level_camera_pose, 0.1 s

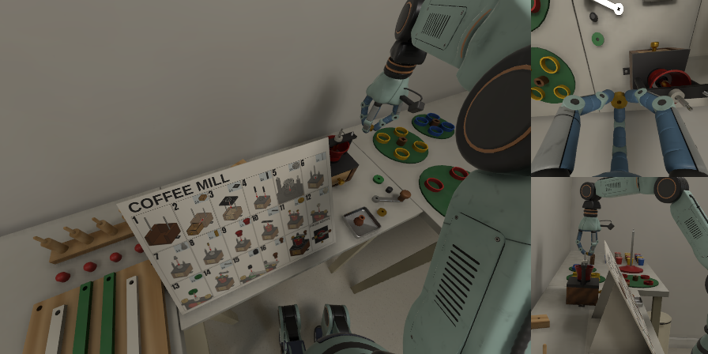R 305 370 477, 0 100 0, -98 0 20, 18, tips 0 -17 146, 15 9 146, -15 9 146. Camera 557, 0 79 61, 100 0 0
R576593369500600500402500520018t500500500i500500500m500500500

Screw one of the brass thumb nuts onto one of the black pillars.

R572590369500600500403499477004t500510496i487492493m513493493
